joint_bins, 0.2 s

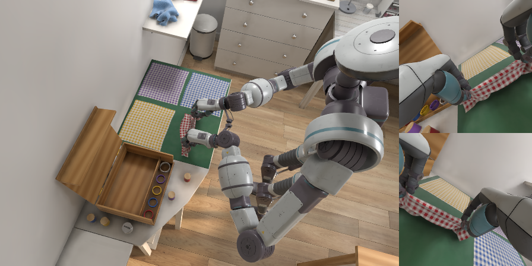R joints 28 32 -44 125 -12 -72 53, 582 -63 72, 32 2 -95, 95 5 32, 0, tips 24 56 150, 30 73 153, 5 58 153. L joints 35 42 -54 128 -12 -77 69, 572 114 73, 32 1 -95, -95 -5 -32, 0, tips 21 -46 154, 30 -65 156, 6 -63 154. Torso joints 522. Base. Camera 440 741 1328, 7 -49 -87, -95 -29 9

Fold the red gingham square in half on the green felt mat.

121 129 127 129 116 135 133 0 128 128 128 128 128 128 128 128 128 122 129 125 129 115 131 133 0 128 128 128 128 128 128 128 128 128 128 128 128 128
